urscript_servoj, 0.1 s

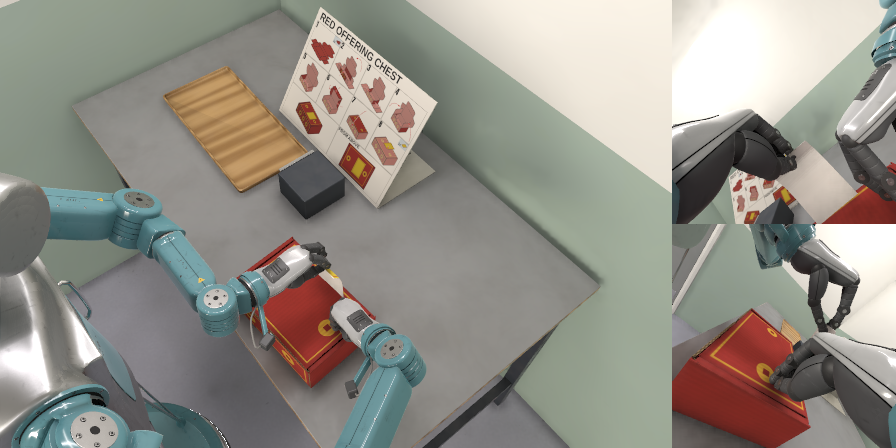R joints 59 49 -62 79 122 -59 -77, 515 -197 97, 5 34 -94, 13 93 34, 0, tips 14 47 122, 24 48 125, 4 49 124. L joints 62 -7 -84 89 -29 -94 82, 537 -116 200, 71 1 -71, -71 -1 -71, 0, tips 15 -40 124, 22 -51 125, 4 -51 125. Torso joints 294. Base. Camera 199 -578 1173, 36 44 -83, 77 -64 -1
servoj([1.0382, 0.8631, -1.0786, 1.3780, 2.1353, -1.0255, -1.3488]) # right
rq_move(255) # right
set_thumb([0.014, 0.047, 0.122]) # right
set_index([0.024, 0.048, 0.125]) # right
set_middle([0.004, 0.049, 0.124]) # right
servoj([1.0823, -0.1257, -1.4744, 1.5482, -0.4982, -1.6323, 1.4388]) # left
rq_move(255) # left
set_thumb([0.015, -0.040, 0.124]) # left
set_index([0.022, -0.051, 0.125]) # left
set_middle([0.004, -0.051, 0.125]) # left
set_torso([0.294])
set_base([0.000, 0.000, 0.0000])

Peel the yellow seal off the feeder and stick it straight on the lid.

servoj([1.0380, 0.8614, -1.0804, 1.3756, 2.1335, -1.0259, -1.3486]) # right
rq_move(254) # right
set_thumb([0.017, 0.062, 0.116]) # right
set_index([0.020, 0.038, 0.120]) # right
set_middle([0.005, 0.043, 0.121]) # right
servoj([1.0826, -0.1264, -1.4746, 1.5472, -0.4976, -1.6321, 1.4389]) # left
set_thumb([0.016, -0.050, 0.121]) # left
set_index([0.021, -0.046, 0.123]) # left
set_middle([0.005, -0.046, 0.122]) # left
